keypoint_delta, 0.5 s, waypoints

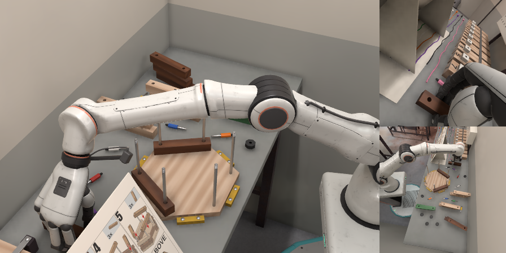R -261 944 694, 5 99 10, -42 11 -90, 28, tips 21 41 177, 34 90 178, 9 91 178, -14 57 94, -30 55 84. Base. Camera 969, 0 65 76, 100 0 0

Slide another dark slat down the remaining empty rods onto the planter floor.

R500501500492501483508497517t504541485i497480493m499480491r500500492l501501494 B500500500
